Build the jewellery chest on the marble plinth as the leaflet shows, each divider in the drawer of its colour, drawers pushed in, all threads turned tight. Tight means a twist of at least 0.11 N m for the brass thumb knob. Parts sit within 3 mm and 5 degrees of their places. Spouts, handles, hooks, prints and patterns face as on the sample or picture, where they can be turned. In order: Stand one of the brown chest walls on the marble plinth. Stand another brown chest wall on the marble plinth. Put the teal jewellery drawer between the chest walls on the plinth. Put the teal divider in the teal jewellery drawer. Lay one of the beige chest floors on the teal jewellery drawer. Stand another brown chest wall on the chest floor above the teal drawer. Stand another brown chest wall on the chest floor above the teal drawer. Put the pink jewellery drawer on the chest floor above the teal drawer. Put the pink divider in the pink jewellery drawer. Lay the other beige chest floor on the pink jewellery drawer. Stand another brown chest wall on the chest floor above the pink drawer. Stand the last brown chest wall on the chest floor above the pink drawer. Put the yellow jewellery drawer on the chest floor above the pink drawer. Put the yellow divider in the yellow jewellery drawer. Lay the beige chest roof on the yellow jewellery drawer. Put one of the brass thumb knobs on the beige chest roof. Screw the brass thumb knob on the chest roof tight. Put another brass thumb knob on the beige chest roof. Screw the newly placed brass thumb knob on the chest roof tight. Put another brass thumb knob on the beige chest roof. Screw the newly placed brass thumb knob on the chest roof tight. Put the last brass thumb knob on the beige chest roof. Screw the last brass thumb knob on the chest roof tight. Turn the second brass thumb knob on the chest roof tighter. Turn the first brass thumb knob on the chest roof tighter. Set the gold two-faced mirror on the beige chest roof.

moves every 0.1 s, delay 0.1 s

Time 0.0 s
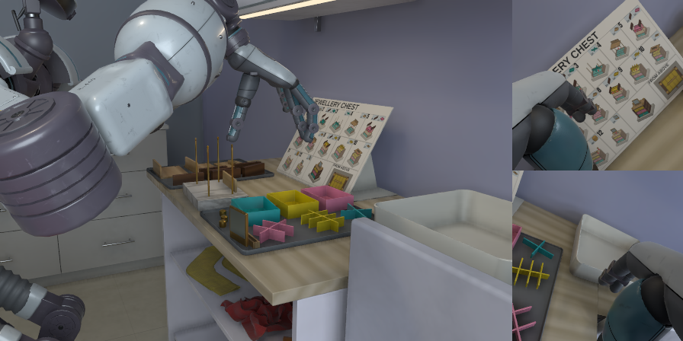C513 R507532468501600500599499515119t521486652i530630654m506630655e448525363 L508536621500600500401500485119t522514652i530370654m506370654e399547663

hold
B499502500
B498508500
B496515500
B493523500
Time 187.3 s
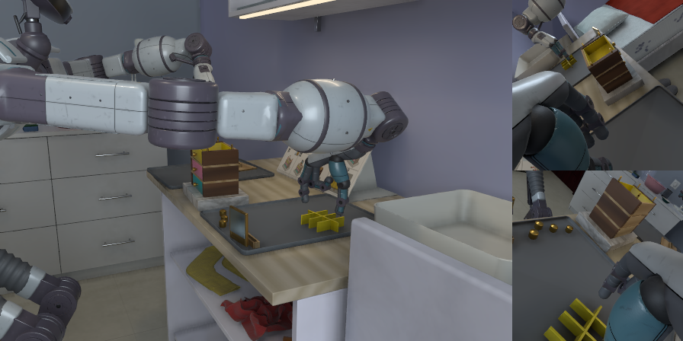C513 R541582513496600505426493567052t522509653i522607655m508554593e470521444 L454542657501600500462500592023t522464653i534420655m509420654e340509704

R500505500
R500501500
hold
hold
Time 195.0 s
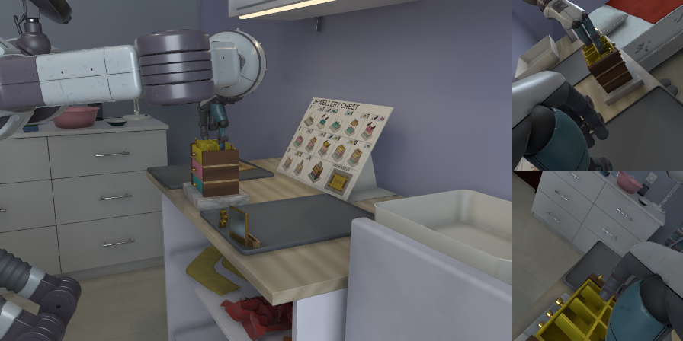C513 R470554571497600505442495581040t521517653i521599654m508555579e468502440 L454542657501600500462500592023t522464653i534420655m509420654e340509704

Re500495502
hold
hold
hold
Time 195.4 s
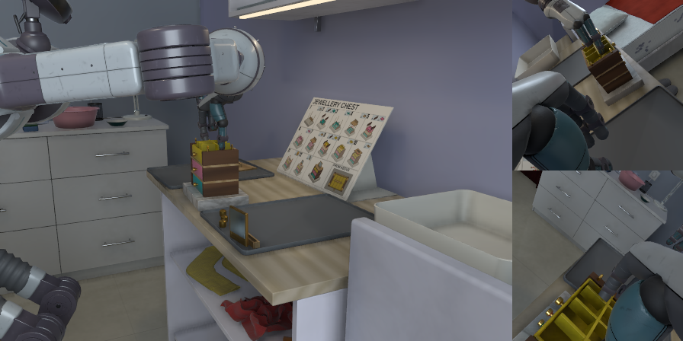C513 R470554571499600504441496581040t521517653i521599654m508555579e468501440 L454542657501600500462500592023t522464653i534420655m509420654e340509704

R500504499
R499507499
R499510499t503518498
R499509500
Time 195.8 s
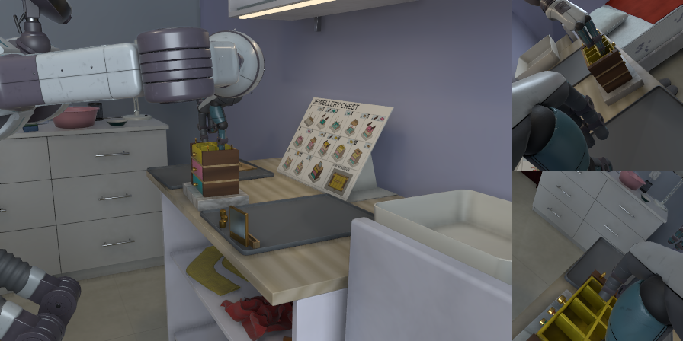C513 R469556571499600504441496581040t521517653i521599654m508555579e468502440 L454542657501600500462500592023t522464653i534420655m509420654e340509704

R500510500e500502499
R500509500501499500500
hold
R499502500
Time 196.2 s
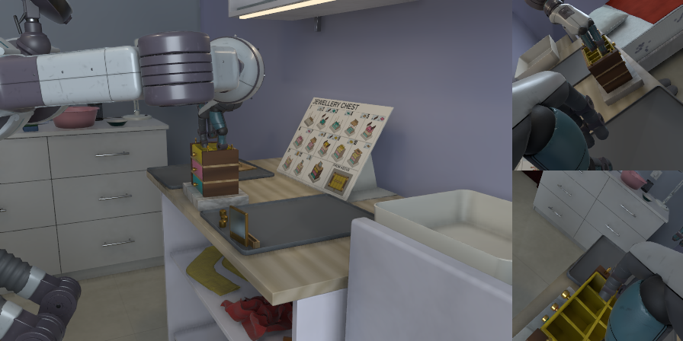C513 R469559571499600505441495580040t522517653i521599654m508555579e468503440 L454542657501600500462500592023t522464653i534420655m509420654e340509704

hold
hold
Rt501513499i501487499 L503502501500495500500t500502500i500498500m500498500
R500500500t500504500i500496500 L506504502500490500500t500503500m500497500
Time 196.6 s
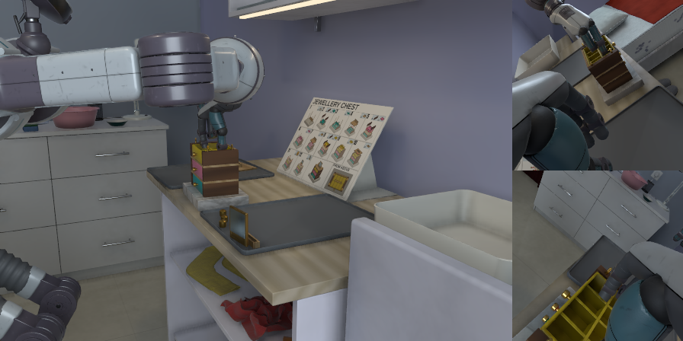C513 R469559571499600505441495580040t522517653i521599654m508555579e468504440 L454542657501600500461500592023t522464653i534420655m509420654e340509704

Rt500499500i500501500 L509509504500484500500i500498500
R500499500 L512514506500478500500t500501500
R500497500t500499500 L515520507500472500500
R500496500i500501500 L517524508500467499500
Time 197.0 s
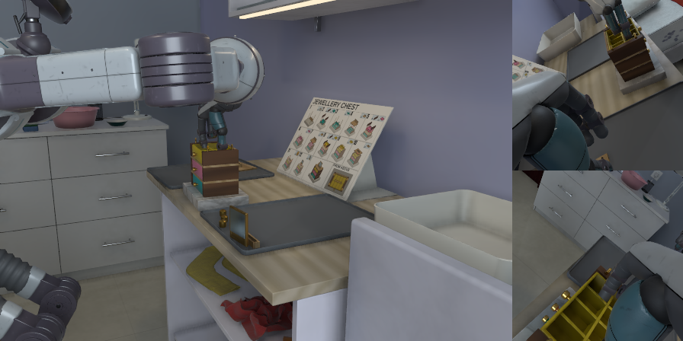C513 R469559571499600505441495580043t522515653i521600654m508555579e468504440 L458547659500600500439500579028t521466653i534418655m509417654e337510704

R500493500t500497500i500503500 L519528508500465499500
R500490500t500496500i500505500 L519531509500464499500
R501484500t500496500i500503500 L519533508501464499500
R501481499t500498500m500499505e499488501 L519534508501464499500
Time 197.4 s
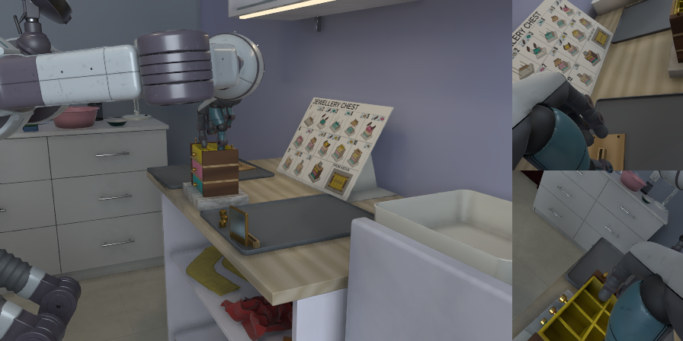C513 R469556571499600505441495580048t522512653i521604654m508555579e468503439 L465558663499600499409500541028t521466653i534418655m509417654e334512704

R503475491499500500500t500501500m500500507 L520533508501464499500e509501501
R505470481t500501500m500500507 L520533509501464499500e516499501
R508467468499500499500m500500507 L520532509501464498500e523498501
R510469457m500499506 L519533507501465499500e528500500
